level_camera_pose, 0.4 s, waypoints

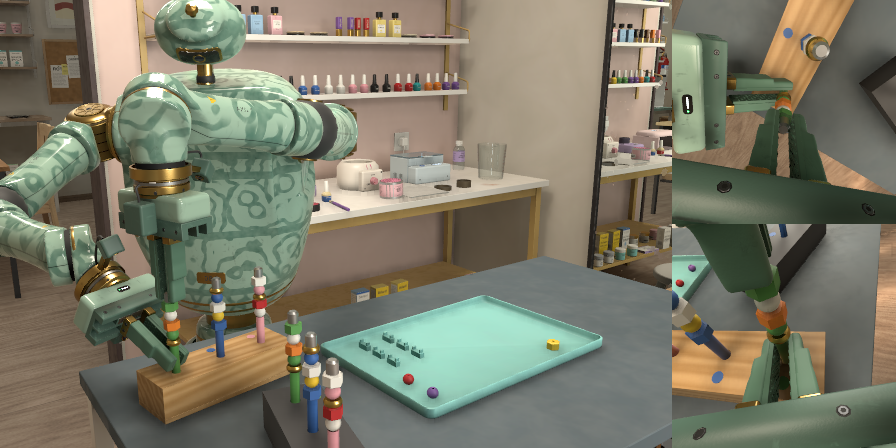R -207 342 741, 73 50 -46, -53 0 -85, 10. L -203 254 737, 0 100 1, 82 1 -58, 11. Base. Camera 410, 0 23 97, 100 1 0
R448586435573550454447500415010 L449563434500600501582501442011 B500500500

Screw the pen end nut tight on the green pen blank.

R448586435573550454447499415009 L449563434500600501508501400000
